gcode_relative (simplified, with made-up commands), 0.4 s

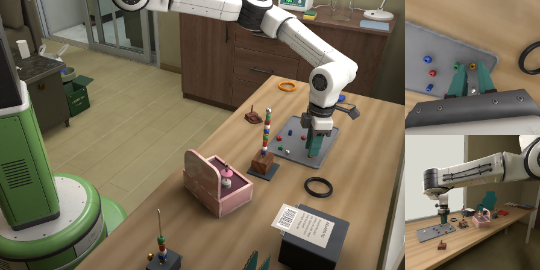R 714 -432 796, 0 0 -100, -44 -90 0, 24. Base. Camera 60 -1052 1413, 36 75 -56, 90 -43 0

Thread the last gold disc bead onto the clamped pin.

G91 G1 X-0.1 Y0.2 Z-13.8
